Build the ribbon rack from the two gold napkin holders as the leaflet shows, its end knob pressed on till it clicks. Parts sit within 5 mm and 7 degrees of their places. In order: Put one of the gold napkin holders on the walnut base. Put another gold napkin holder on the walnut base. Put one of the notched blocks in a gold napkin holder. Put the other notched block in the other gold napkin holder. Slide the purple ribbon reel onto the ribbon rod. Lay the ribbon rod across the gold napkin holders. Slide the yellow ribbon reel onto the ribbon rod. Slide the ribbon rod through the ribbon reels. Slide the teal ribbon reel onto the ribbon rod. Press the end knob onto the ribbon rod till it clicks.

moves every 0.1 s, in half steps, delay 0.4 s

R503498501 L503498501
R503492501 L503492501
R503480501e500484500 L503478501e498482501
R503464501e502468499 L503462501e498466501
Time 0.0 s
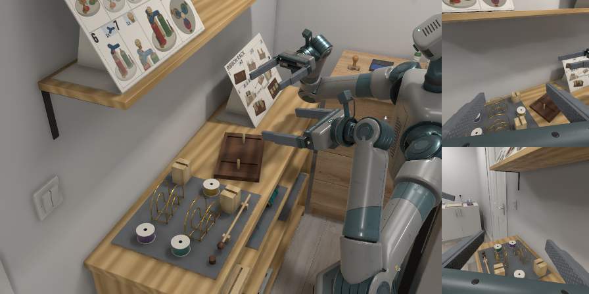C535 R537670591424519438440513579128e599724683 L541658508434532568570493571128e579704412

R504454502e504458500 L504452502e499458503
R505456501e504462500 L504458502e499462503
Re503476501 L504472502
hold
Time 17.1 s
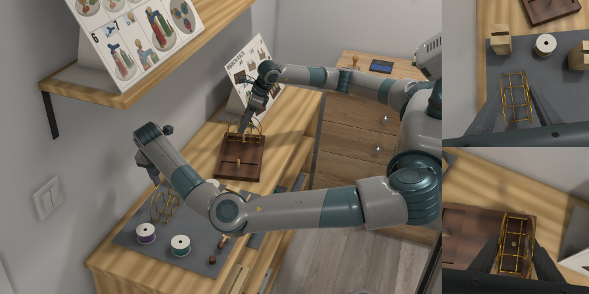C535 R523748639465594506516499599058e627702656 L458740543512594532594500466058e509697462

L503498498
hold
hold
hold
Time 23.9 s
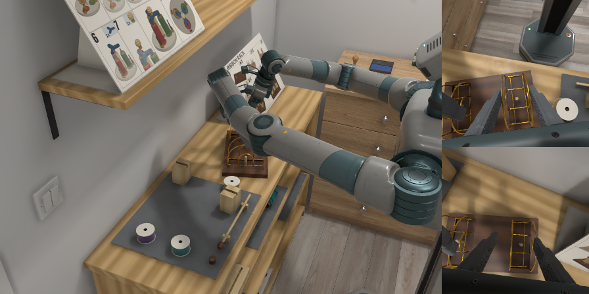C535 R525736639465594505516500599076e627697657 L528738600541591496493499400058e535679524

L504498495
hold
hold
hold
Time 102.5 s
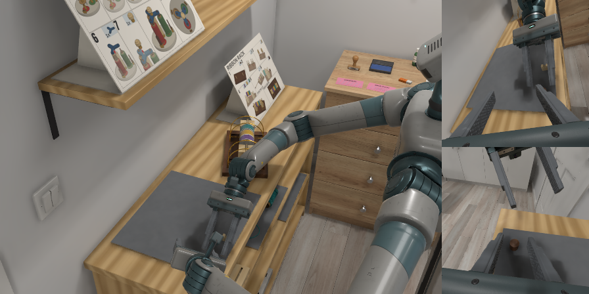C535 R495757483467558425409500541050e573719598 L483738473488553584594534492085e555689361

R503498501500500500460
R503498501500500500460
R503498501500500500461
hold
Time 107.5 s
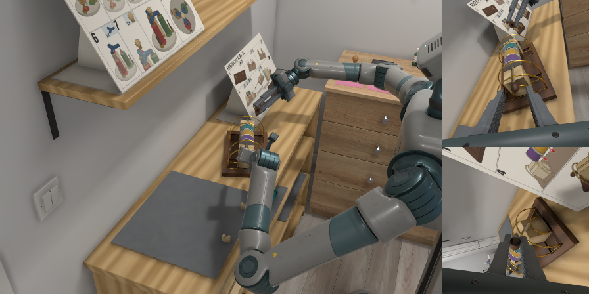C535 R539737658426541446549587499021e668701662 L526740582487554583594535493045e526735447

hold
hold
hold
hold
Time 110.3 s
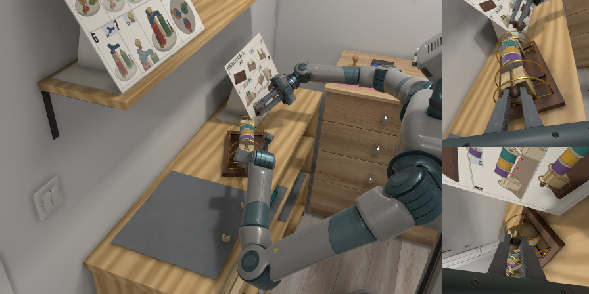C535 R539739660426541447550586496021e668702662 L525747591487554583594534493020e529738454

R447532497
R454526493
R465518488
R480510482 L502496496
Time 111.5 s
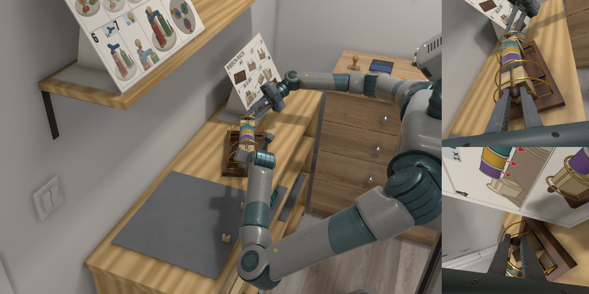C535 R528746656425541448549587496021e658708660 L525746591487554583594534493020e529738455

R501498490 L501498502
R500498484 L501498506
R500498481 L503498510
R498498478 L504496514
R499498475 L505496516
R498498473 L505496516
hold
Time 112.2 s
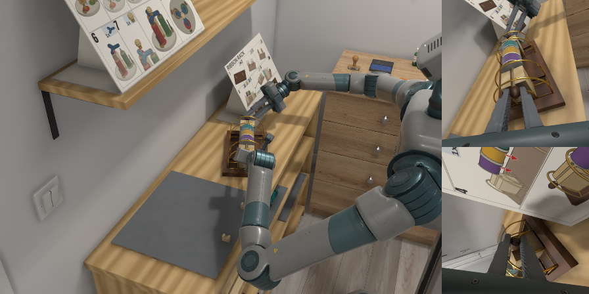C535 R528746655424541449549587496021e659708660 L524747591487554583594534493020e528737455

hold
R498498485 L505496504
R499498491 L503496498
R499498498 L503496493
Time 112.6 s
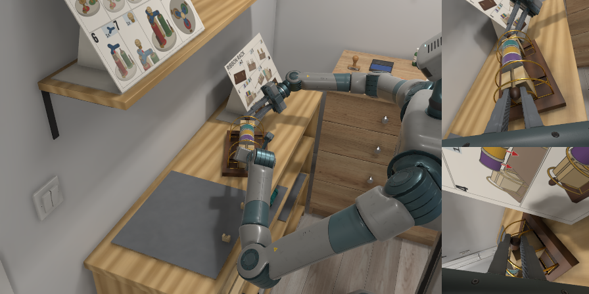C535 R528746655424541450549587496021e660707660 L524747592487555583594534493021e528737456

R499498503 L501498490503500501500
R501498506 L500498488
R501498509 L499498487
hold
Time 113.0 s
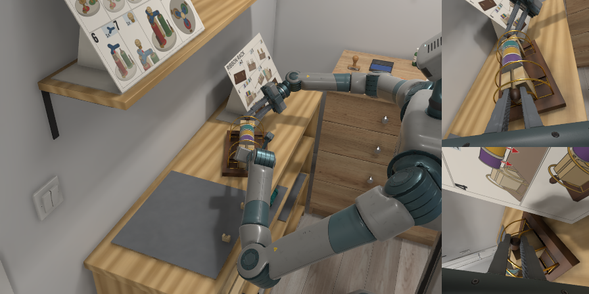C535 R528746654424541449549587496021e659708660 L525746592487554583594534493020e529738455

hold
hold
R502498508502502499500 L500498496
R503496505500500500500 L501498502500500500500
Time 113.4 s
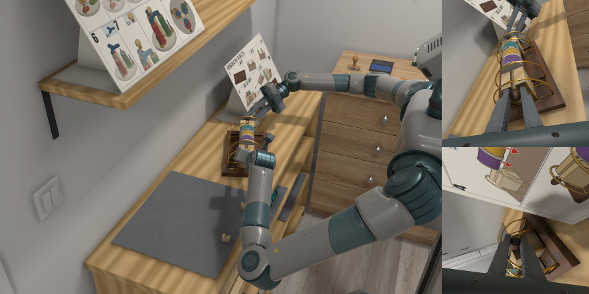C535 R528746654425540447549587496021e658708660 L525746592487553584594534493020e529738455

R502496503 L502496503
R503496501501500502539 L501496502500500500539
L502496499
hold
hold
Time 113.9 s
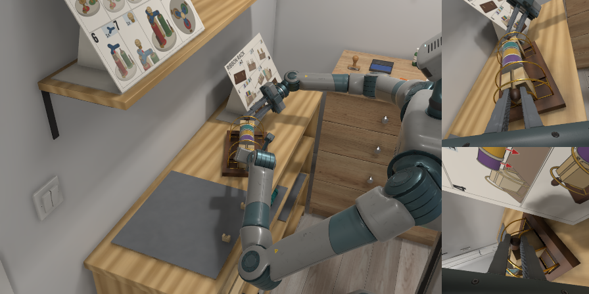C535 R528746654425540447549587496021e657708660 L525746592487553584594534493020e529738455

R504494500 L501492495
R516486507 L505480481
R531474516 L508462463
R550456526 L515440440
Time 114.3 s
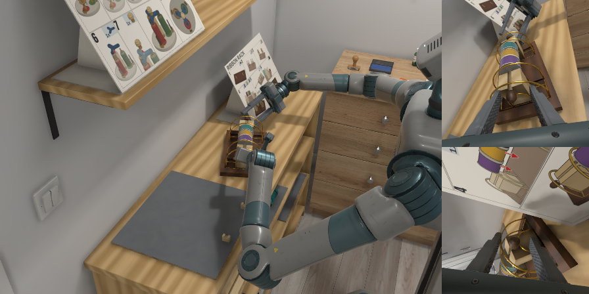C535 R528746655425540447549587496060e658708660 L525747592487553583594534493059e529738456

R565440531 L527428425
R578428525 L547426418
R587420513 L564422420e483476464
R591416504 L575418420e483474475
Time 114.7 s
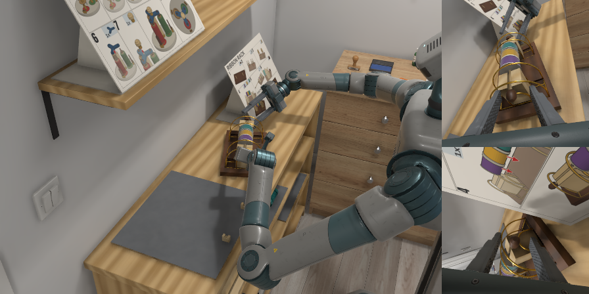C535 R531744657425540447549587496060e661706661 L525743590487553584594534493059e528737453

R591414499 L581420421e481472484
R580424497 L573430431500500500500
R564438494 L559444443
R539460495 L537464464
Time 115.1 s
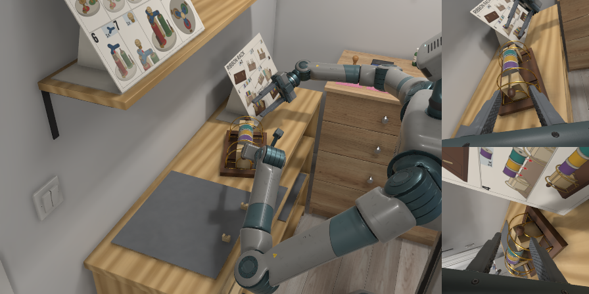C535 R543733661425540447549587496060e674697663 L533731577487553584594534493059e525733446

hold
R508492498
hold
hold
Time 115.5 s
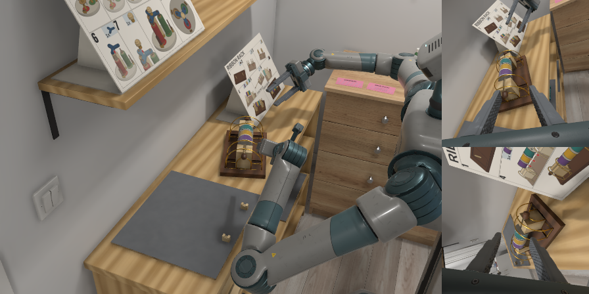C535 R555721661425540447549587496060e685687663 L544720567486552584594535494059e523730445

hold
hold
hold
hold
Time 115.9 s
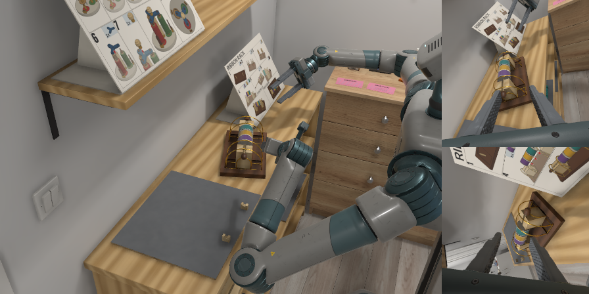C535 R557720661425540447549587496060e685687663 L545719566487553584594534494059e523729445

hold
hold
hold
hold
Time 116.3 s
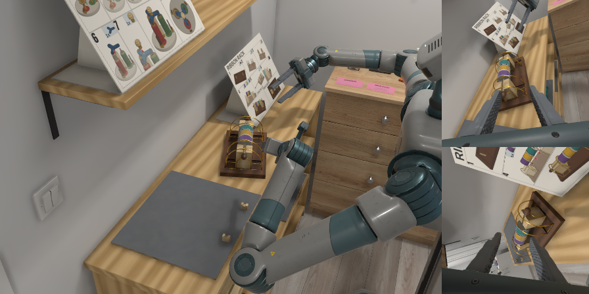C535 R557720661425540447549587496060e685687663 L545719566487553584594534493059e523729445

hold
hold
hold
hold
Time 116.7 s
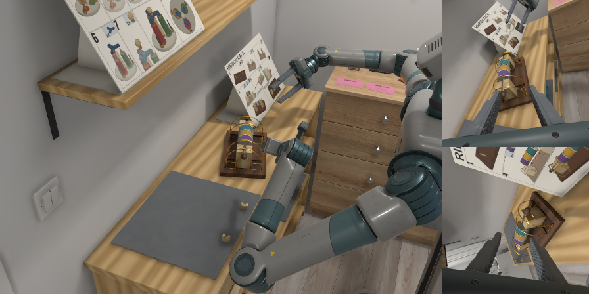C535 R557720661425540447549587496060e685687663 L545719566487553584594534493059e523729445

done
